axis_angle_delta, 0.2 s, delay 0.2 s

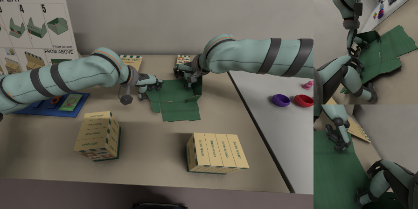R 658 -72 2, 3 6 -100, 86 51 6, 30, tips 14 10 91, 13 68 91, 6 37 63. L 589 41 3, 9 -11 -99, -62 78 -14, 29, tips 13 -11 91, 13 -69 91, 5 -37 62. Base. Head 3 29. Camera 295 4 326, 61 4 -79, 4 -100 -2

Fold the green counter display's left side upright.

right position: -0.1 0.1 -1.1; rotation: 0.72 -0.55 -0.43 0.5; gripper: 3.4; thumb: 0.5 -0.4 0.0; index: 0.0 0.0 0.0; middle: 0.0 0.0 0.0
left position: 0.2 -2.5 2.1; rotation: -0.16 -0.06 -0.98 8.2; gripper: 2.9; thumb: 0.0 0.1 0.0; index: 0.0 0.0 0.0; middle: 0.0 0.0 0.0
base: 0.0 0.0 0.0
